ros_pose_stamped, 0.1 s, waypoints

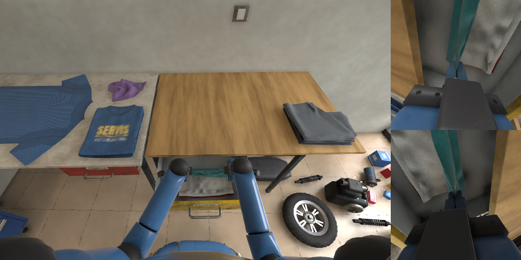R 481 -173 762, 34 0 -94, 94 0 34, 7. L 478 60 762, 34 0 -94, -94 0 -34, 6. Base. Head 0 52. Camera 106 0 1576, 62 0 -78, 0 -100 0
right_pose: {position: {x: 0.4812, y: -0.1735, z: 0.7624}, orientation: {x: 0.696, y: 0.697, z: 0.124, w: 0.122}}
right_gripper: {position: 0.0072}
left_pose: {position: {x: 0.4783, y: 0.0599, z: 0.7616}, orientation: {x: -0.697, y: 0.695, z: -0.124, w: 0.123}}
left_gripper: {position: 0.0063}
base: {forward: 0.0000, left: 0.0000, turn_left: 0.000}
head: {pan: -0.001, tilt: 0.902}

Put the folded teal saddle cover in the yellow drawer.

right_pose: {position: {x: 0.4651, y: -0.1735, z: 0.7488}, orientation: {x: 0.698, y: 0.699, z: 0.112, w: 0.110}}
right_gripper: {position: 0.0063}
left_pose: {position: {x: 0.4621, y: 0.0597, z: 0.7480}, orientation: {x: -0.699, y: 0.697, z: -0.111, w: 0.111}}
left_gripper: {position: 0.0066}
base: {forward: -0.0001, left: -0.0006, turn_left: 0.000}
head: {pan: -0.003, tilt: 0.903}
